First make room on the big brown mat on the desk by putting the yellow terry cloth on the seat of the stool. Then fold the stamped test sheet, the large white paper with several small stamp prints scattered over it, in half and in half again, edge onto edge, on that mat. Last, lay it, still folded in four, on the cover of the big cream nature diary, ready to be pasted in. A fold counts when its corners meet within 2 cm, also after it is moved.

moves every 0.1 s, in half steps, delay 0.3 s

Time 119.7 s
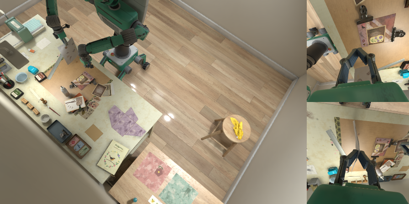C567 R358829504508599491567487427002e338777594 L401850468493600506436500423000e484771484

hold
R502498504
hold
hold
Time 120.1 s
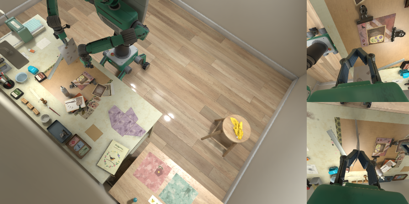C567 R358829504508599491567488427002e339776593 L400850468493600506436500423000e484771484

hold
hold
hold
R495508506501498499500
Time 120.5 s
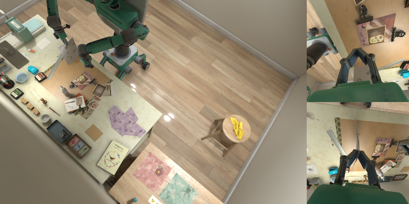C567 R358829504508599491567488427002e339776593 L401850468493600506436500423000e484771484

R489522509500496497500
R492536506496494496500
R501542499493494493500
R512546492488492486500
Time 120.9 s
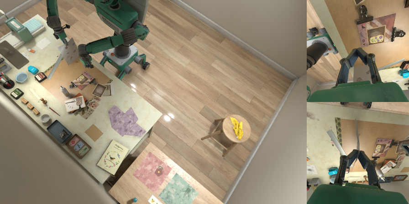C567 R357830504509599492568488428002e339777593 L401850468493600506436500423000e484771484

R519544488482490481500
R522542485479492478500e458552507
R522540485476492475500
R522540485476494473500
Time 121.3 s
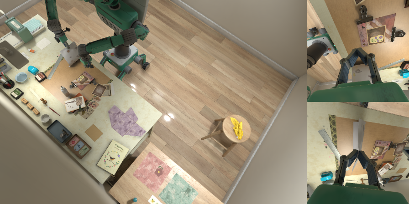C567 R358841503517597485571478433002e333782594 L401850468493600506436500423000e484771484

R521540487476494473500
R517540491476494473500
R510542495476496473500
R501544501476498473500
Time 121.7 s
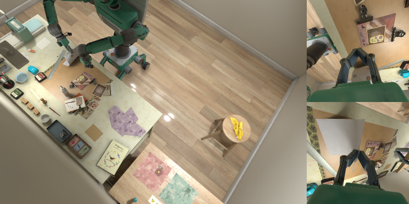C567 R363850499536589471567454442002e324793597 L400850468493600506436500423000e484771484

R495546506478498474500
R493538507482498478500
R495528506488500483500
R496514504493500490500
